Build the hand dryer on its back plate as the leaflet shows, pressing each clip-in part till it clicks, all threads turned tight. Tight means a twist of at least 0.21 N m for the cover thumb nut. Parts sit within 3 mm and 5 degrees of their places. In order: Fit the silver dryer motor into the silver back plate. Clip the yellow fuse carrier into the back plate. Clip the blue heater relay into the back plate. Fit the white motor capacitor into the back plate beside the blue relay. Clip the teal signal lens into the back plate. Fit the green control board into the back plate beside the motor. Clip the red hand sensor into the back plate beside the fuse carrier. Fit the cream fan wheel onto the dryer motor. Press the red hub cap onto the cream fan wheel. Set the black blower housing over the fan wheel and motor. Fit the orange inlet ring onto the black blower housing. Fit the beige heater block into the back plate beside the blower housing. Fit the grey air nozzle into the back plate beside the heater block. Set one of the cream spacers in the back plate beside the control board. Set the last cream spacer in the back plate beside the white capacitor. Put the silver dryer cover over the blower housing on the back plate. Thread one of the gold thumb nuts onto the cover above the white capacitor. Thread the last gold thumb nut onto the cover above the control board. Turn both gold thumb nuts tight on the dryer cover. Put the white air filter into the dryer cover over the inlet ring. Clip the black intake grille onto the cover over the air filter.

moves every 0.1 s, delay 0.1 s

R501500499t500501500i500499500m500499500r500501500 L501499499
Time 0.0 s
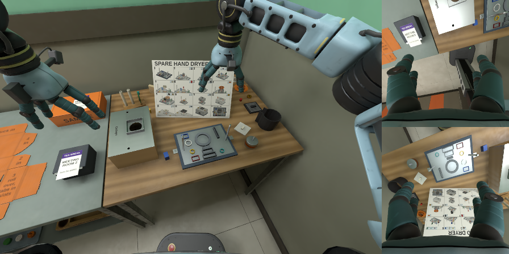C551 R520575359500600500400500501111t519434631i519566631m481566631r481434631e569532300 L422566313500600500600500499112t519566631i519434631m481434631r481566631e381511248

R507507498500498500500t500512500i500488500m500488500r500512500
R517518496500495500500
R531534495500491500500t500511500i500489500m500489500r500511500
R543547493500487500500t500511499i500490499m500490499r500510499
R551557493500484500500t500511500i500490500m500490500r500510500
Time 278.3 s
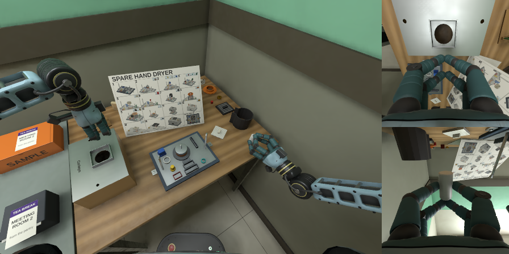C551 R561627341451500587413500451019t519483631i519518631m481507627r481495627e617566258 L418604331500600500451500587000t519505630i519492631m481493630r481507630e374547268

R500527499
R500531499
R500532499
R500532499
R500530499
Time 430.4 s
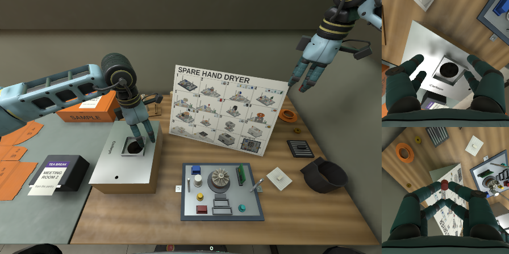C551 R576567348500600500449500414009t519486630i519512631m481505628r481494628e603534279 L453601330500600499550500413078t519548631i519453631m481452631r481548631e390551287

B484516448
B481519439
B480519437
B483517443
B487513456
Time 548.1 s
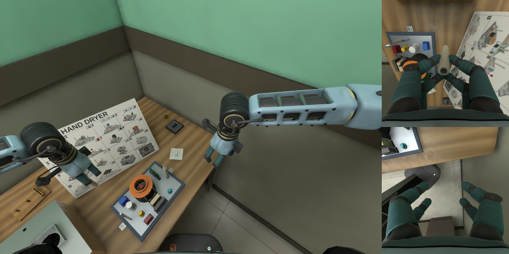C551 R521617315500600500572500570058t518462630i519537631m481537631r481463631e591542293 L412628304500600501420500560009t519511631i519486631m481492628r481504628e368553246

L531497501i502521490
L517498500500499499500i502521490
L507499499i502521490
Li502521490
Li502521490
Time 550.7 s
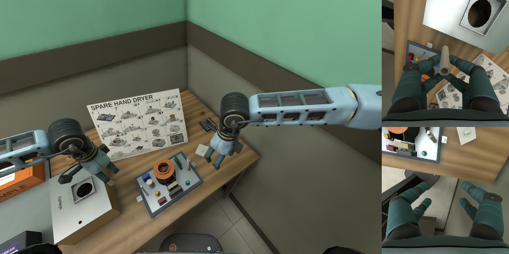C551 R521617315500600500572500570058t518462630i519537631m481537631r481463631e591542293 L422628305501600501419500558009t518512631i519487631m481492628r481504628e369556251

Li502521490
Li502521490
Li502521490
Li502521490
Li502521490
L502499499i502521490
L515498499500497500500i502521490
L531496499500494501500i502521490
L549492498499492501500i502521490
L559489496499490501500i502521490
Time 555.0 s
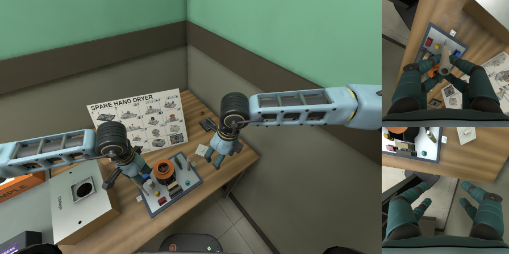C551 R520617315500600500572500570058t518462630i519537631m481537631r481463631e591542293 L449630303502600500410502544009t518512631i519487631m481492628r481504628e379566272

L500530499500500500500
L500531499
L500532499
L500532499
L500532499
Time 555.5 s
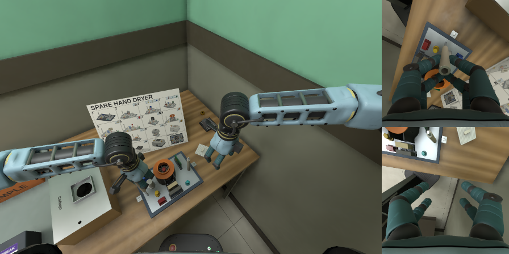C551 R520616315500600500572500570058t518462630i519537631m481537631r481463631e591542293 L449642303502600499410502544009t518512631i519487631m481492628r481504628e380570273

L500532498
L500531498
L499528499
L499523499
L500515499
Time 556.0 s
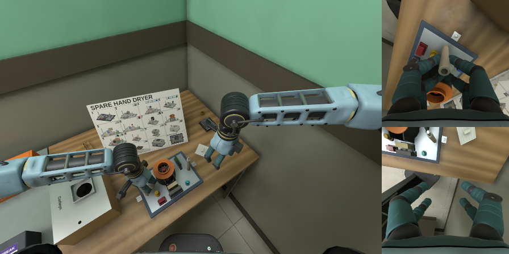C551 R520616315500600500572500570058t518462630i519537631m481537631r481463631e591542293 L449654303502600500410502544009t518511631i519486631m481492628r481504628e382575273

L500508498
hold
hold
hold
R509487502 Lt500494498i500511496m500506498r500494498
R518473506 Lt500499500i500499500m500501500r500501500
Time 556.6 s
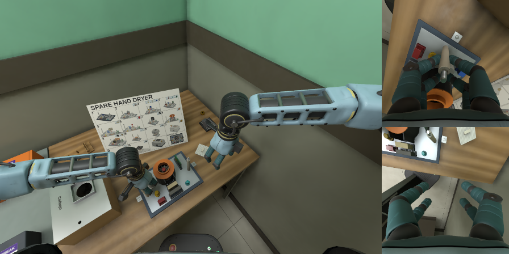C551 R520616315500600500572500570058t518462630i519537631m481537631r481463631e592542293 L449657303502600500410502544009t518512631i519486631m481492628r481504628e383576273

R530455511 Lt500502500i500498500m500498500r500502500
R538443514 L500499499t500504500i500496500m500496500r500504500
R543436516 Lt500511500i500491500m500489501r500513501
R545433517 L500496499t501523500i500479499m500476502r500527502
R545432518e518482476 L500484500501501501500t501531500i500470499m500466502r500537502
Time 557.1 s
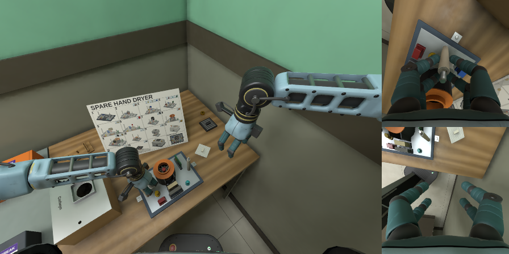C551 R533598320500600501572500570058t518462630i519537631m481537631r481463631e602536283 L449657303502600500410502544024t518519631i519479632m481485630r481512629e383576273

R545432518e513482479 L500469500501504502500t500533500i500467500m500463501r500540502
R544434517e509483483 L500451502501511502500i500477500m500473500
R541438515e505485487 L500442504500519501500t500512499m500484499r500517499
R534448512 L499447507500530501500i500495499
R526460509 L499460509500539501500
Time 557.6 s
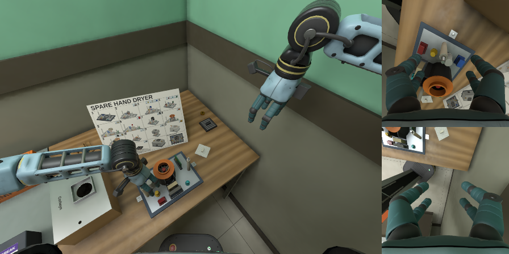C551 R550572327500600500572500570058t518462630i519537631m481537631r481463631e606530276 L449643304501600501417500555095t518556631i519445632m481446631r481555632e380569273

R516475505 L498476511500547500500
L497487513499552500500e502488508
L497494513499555500500
R500498499500500500500 L498497513500556500500
R500499499 L498498513500556500500
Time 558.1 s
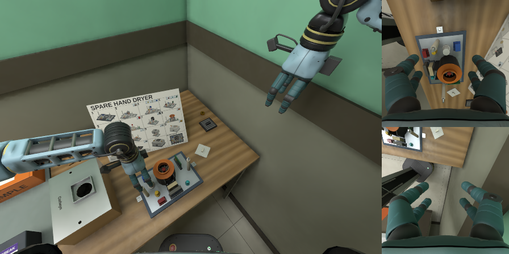C551 R556564329500600500572500570058t518462630i519537631m481537631r481463631e606529275 L448634309500600500468500595097t519557631i519444631m481444631r481557631e381565276

L498498513500556500500
L497498513500556500500
L497498513500556500500
L497499514501556500500
L498499513501556500500
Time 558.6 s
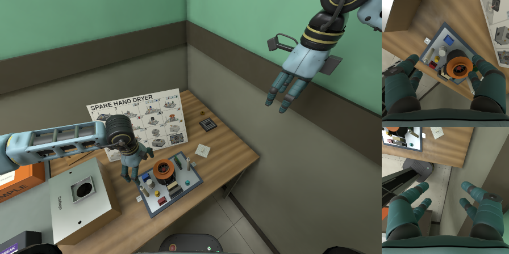C551 R556564329500600500572500570058t518462630i519537631m481537631r481463631e606529275 L447634314500600499543501590097t519557631i519444631m481444631r481557631e382563278

L498499513501556500500
L498498513500556500500e504494507
L498498513500554500500e504493507
L498499512500550500500
L498499510500542499500
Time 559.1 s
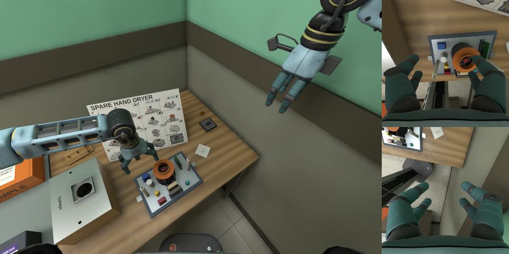C551 R556564329500600500572500570058t518462630i519537631m481537631r481463631e606529275 L446634320499600500594501535097t519557631i519444631m481444631r481557631e383562280

L498499507500532500500
L499499504500520500500
L499499501
hold
hold
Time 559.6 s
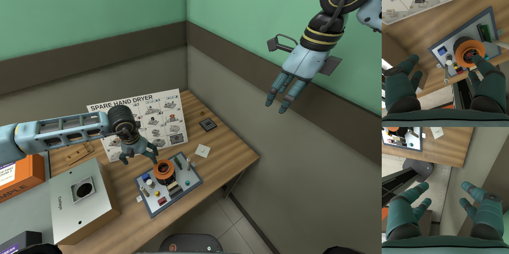C551 R556564329500600500572500570058t518462630i519537631m481537631r481463631e606529275 L446634322499600500600501500097t519557631i519444631m481444631r481557631e384561281

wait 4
R499500498
hold
hold
R499499499
hold
hold
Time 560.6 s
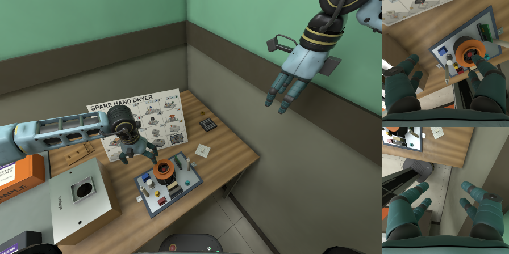C551 R555564329500600500572500570058t518462630i519537631m481537631r481463631e606529275 L446634322499600500600501500097t519557631i519444631m481444631r481557631e384561281

B500500501
B502500507
B505500519
B508500533
B511500547
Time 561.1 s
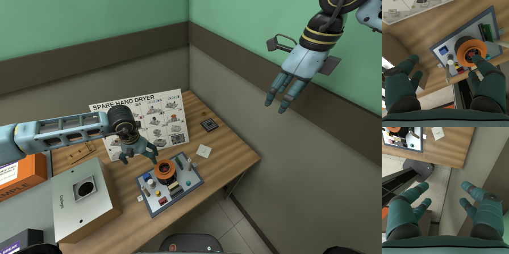C550 R555564329500600500572500570058t518462630i519537631m481537631r481463631e605529278 L446633323499600500600501500097t519557631i519444631m481444631r481557631e383561281

B515500558
B517500567
B519501574
B519501578
B520501579
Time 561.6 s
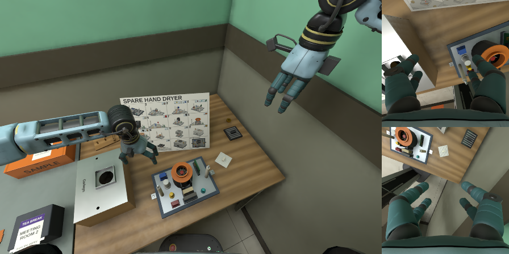C551 R555564329500600500572500570058t518462630i519537631m481537631r481463631e604529279 L446634323499600500600501500097t519557631i519444631m481444631r481557631e382561279

B519501576
B518501572
B516500565
B514500555
B511500543
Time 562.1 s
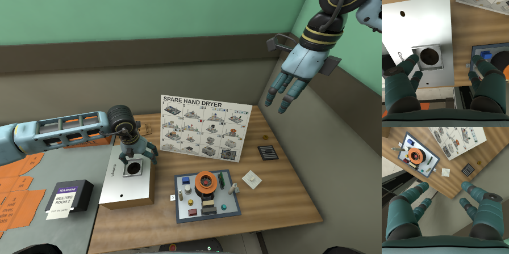C551 R555564329500600500572500570058t518462630i519537631m481537631r481463631e605529277 L446634322499600500600501500097t519557631i519444631m481444631r481557631e383561279

B507500530
B503500516
hold
hold
hold
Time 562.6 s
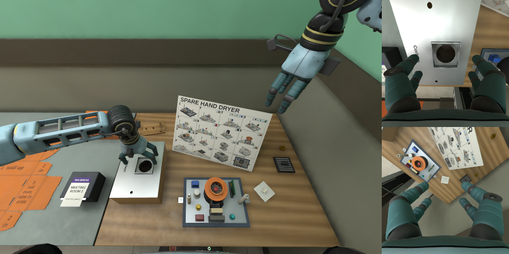C551 R555564329500600500572500570058t518462630i519537631m481537631r481463631e606529274 L446633322499600500600501500097t519557631i519444631m481444631r481557631e384561281

hold
hold
hold
hold
hold
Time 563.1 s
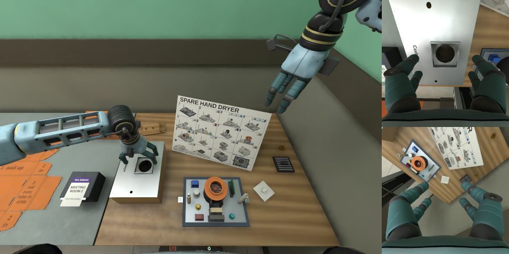C551 R555564329500600500572500570058t518462630i519537631m481537631r481463631e606529275 L446634322499600500600501500097t519557631i519444631m481444631r481557631e384561281

hold
hold
hold
R500500499 L500500499
R500504499e499505501 L500504499e501505501
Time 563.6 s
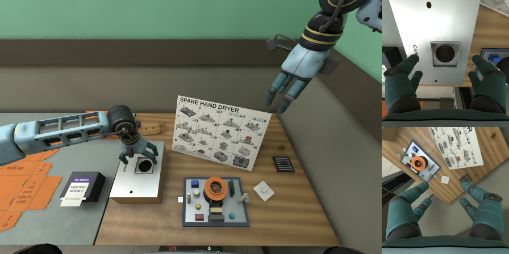C551 R555564329500600500572500570058t518462630i519537631m481537631r481463631e606529275 L446634322499600500600501500097t519557631i519444631m481444631r481557631e384561281

R500510498e499510501 L500510499e501510501
R500513498e499514501 L500513499e501514501
R500510499 L500510499
hold
hold
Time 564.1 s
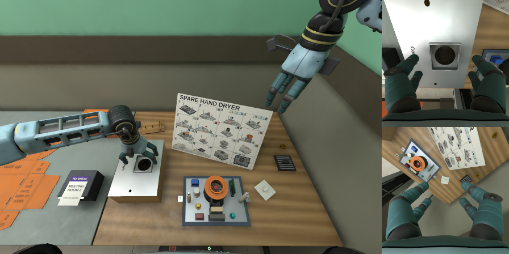C551 R555564329500600500572500570058t518462630i519537631m481537631r481463631e606529275 L446633322499600500600501500097t519557631i519444631m481444631r481557631e384561281

hold
L499506497
L498511496
L498511496500500499500
L499507497
hold
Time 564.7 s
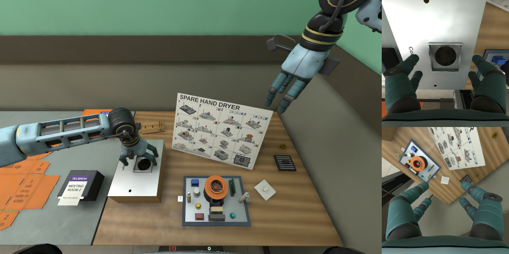C551 R555564329500600500572500570058t518462630i519537631m481537631r481463631e606529275 L445636322500600500600500500097t519557631i519444631m481444631r481557631e384562280

hold
hold
L501508501501500500500
L501516502
L501521502
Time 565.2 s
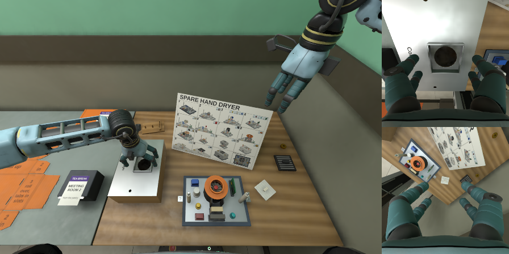C551 R555564329500600500572500570058t518462630i519537631m481537631r481463631e606529275 L446639322500600500600500500097t519557631i519444631m481444631r481557631e384563281

L501520501
L500514500
hold
hold
hold
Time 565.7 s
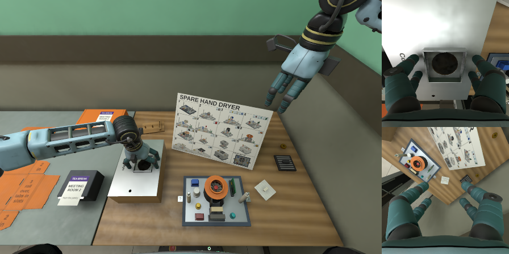C551 R555564329500600500572500570058t518462630i519537631m481537631r481463631e606529275 L446644323500600500600500500097t519557631i519444631m481444631r481557631e385565281

hold
Lt500487500i500512500m500512500r500488500
hold
Lt500488500i500512500m500512500r500488500
Lt500499500i500501500m500501500r500498500
Lt500487499i500519499m500519499r500480499
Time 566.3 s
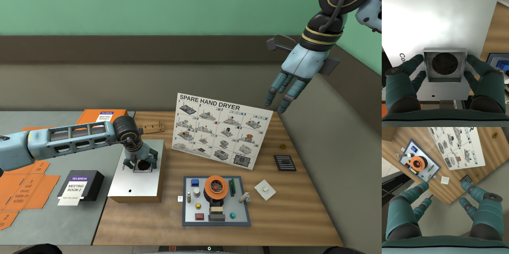C551 R555564329500600500572500570058t518462630i519537631m481537631r481463631e606529275 L446644323500600500600500500073t519544631i519455631m481455631r481545631e385565281

Lt500469495i500546489m500546489r500455489
Lt500454484i500565469m500565469r500436469
Lt500453483i500566465m500566465r500435465
Lt500456485i500563469m500563469r500439469
Lt500461488i500559475m500559475r500444475
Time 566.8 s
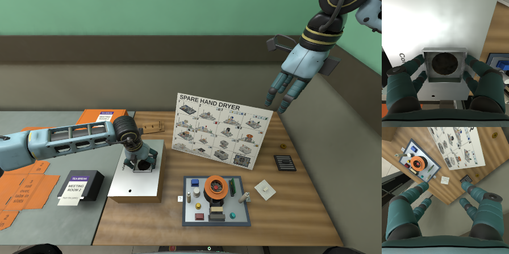C551 R555564329500600500572500570058t518462630i519537631m481537631r481463631e606529275 L446644323500600500600500500068t519541630i519457631m481457631r481541631e385565281

Lt500464490i500555479m500555479r500448479
Lt500467492i500552482m500552482r500451482
Lt500468493i500550484m500550484r500453484
Lt500469493i500548485m500548485r500454485
Lt500469494r500454486
Lt500470494i500547486m500547486r500455486
L499499499
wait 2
L500483499500499500500
R499499498 L503466498500497500500
L512445495500492500500
L523432492500487500500
L531422489500482501500
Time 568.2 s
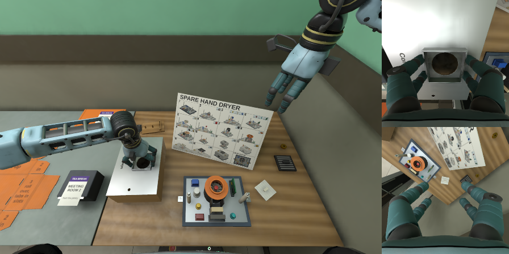C551 R555564329500600500572500570058t518462630i519537631m481537631r481463631e607529274 L448634322500600500600500505068t519541630i519457631m481457631r481541631e385562281

L536420488500479501500
L539423487500478501500e519475523
L541432486500476501500e525476526
L548449484500472500500e532480529
L557467481500466500500e543486533
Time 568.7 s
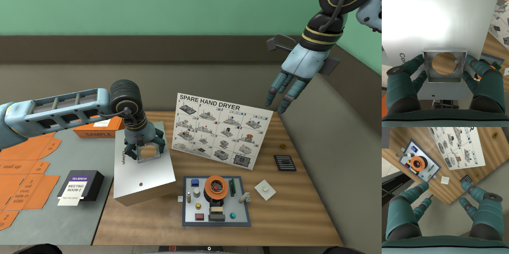C551 R555564329500600500572500570058t518462630i519537631m481537631r481463631e606529275 L461606318500600501594500534068t519541630i519457631m481457631r481541631e392553290

L567482477500460500500
L575492475500455501500
L579497474500453500500
L581498473500452500500
L580498473500452499500
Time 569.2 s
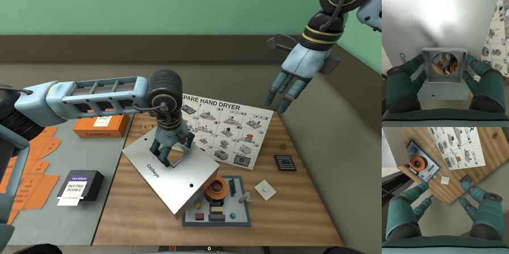C551 R555564329500600500572500570058t518462630i519537631m481537631r481463631e606529275 L489600309499600501561500579068t519541630i519457631m481457631r481541631e416550303

L578500474500453499500
L567509477500459499500
L553521481500467499500
L534540487500478499500
L519557492500487499500
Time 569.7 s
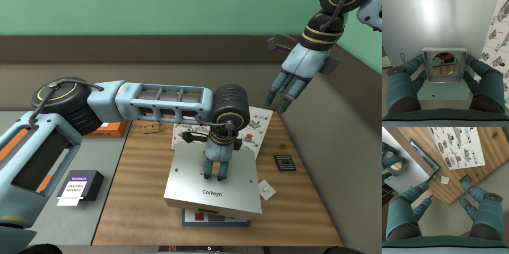C551 R555564329500600500572500570058t518462630i519537631m481537631r481463631e605529275 L515605301499600500508500600068t519541630i519457631m481457631r481541631e440552305

L507568496
L501570498
L499560498
L499546498
L499527498
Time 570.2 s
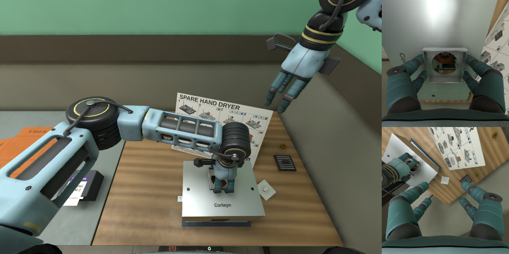C551 R555564329500600500572500570058t518462630i519537631m481537631r481463631e605529275 L520630300499600500500500600068t519541630i519457631m481457631r481541631e444564303

hold
hold
hold
hold
hold
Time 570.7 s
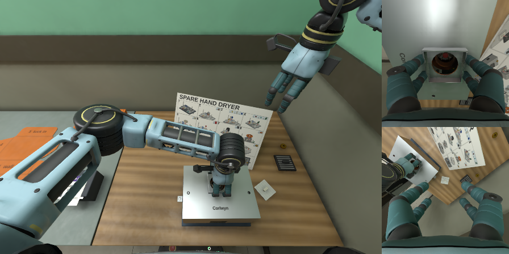C551 R555564329500600500572500570058t518462630i519537631m481537631r481463631e605529275 L519636300500600501500499600068t519541630i519457631m481457631r481541631e444566303

L499498500
L499500500498501500500
L499501501
L499501500
L499502499
L499503498
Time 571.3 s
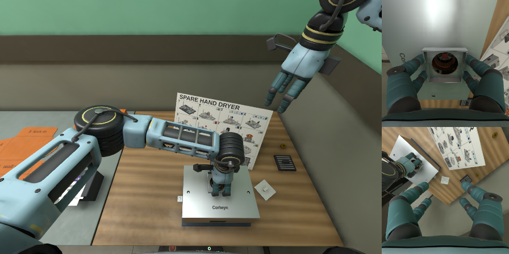C551 R555564329500600500572500570058t518462630i519537631m481537631r481463631e605529275 L519637300500600499501501600068t519541630i519457631m481457631r481541631e445566303

L499503498
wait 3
L499497499
hold
L499498499499500499500
L499504499
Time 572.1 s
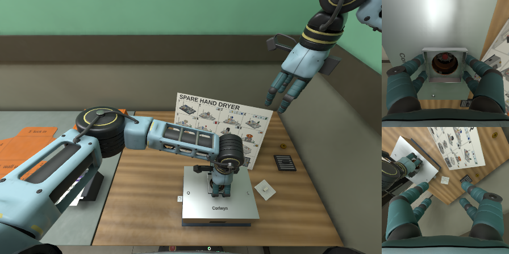C551 R555564329500600500572500570058t518462630i519537631m481537631r481463631e605529275 L519638300500600499501501600068t519541630i519457631m481457631r481541631e445567303

L499509499
L498509499
hold
L499500498
hold
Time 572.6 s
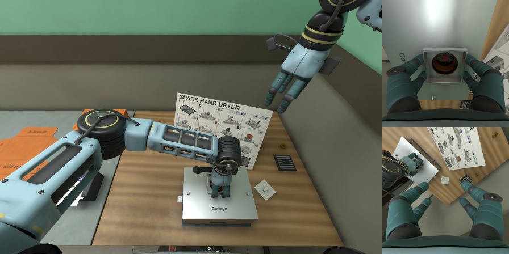C551 R555564329500600500572500570058t518462630i519537631m481537631r481463631e605529275 L519641300500600499501501600068t519541630i519457631m481457631r481541631e445569303

hold
L499497499
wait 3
Rt500504500i500493500m500493500r500507500 L499500499500500500500t500481498i500530495m500530495r500472495
Rt500520497i500471494m500471494r500529494 L499501498t500497500i500505500m500505500r500495500
Rt500510499i500486498m500486498r500514498 Lt500502500i500498500m500498500r500502500
Rt500498501i500505501m500505501r500495501 Lt500504500i500496500m500496500r500504500
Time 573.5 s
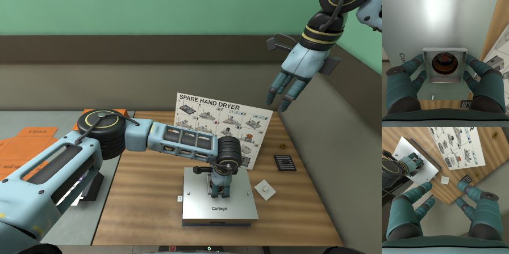C551 R555564329500600500572500570027t518476629i519519628m481520628r481480628e605529275 L520641300500600499501501600071t519543630i519455631m481455631r481543631e445569303

L499500499t500508500i500493500m500493500r500507500
Rm500512502r500488502 L498497499t500510500i500491500m500491500r500509500
L493486499501500500500t500507500i500495500m500495500r500507500
L485475499t500502501i500499500m500499500r500504500
L468467499r500501500
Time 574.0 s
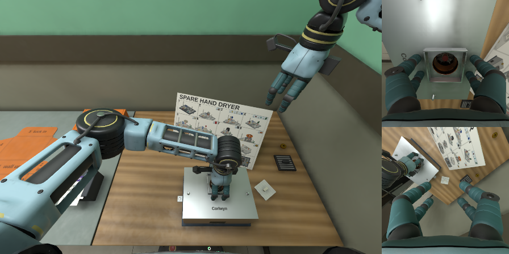C551 R555564329500600500572500570051t518467631i519534631m481534631r481466631e605529275 L518638300500600499501501600089t519553631i519448631m481448631r481552631e443567303

L450464499501500500500
L435463499
L426464498500500501500
L423464498
L422464498
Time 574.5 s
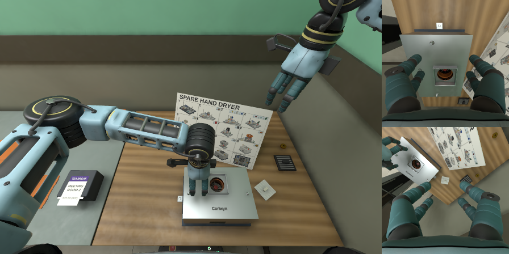C551 R555564329500600500572500570051t518467631i519534631m481534631r481466631e606529275 L495624300501600501501499600087t519552632i519448631m481449631r481552631e419559303

L422464498
L422465498
L424466498
L428468498
L440473498
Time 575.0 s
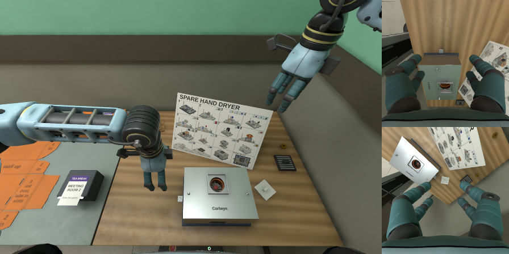C551 R555564329500600500572500570051t518467631i519534631m481534631r481466631e606529275 L465611300501600501501499600087t519552632i519448631m481449631r481552631e389551288

L454479499
L472488499
hold
hold
L499499499
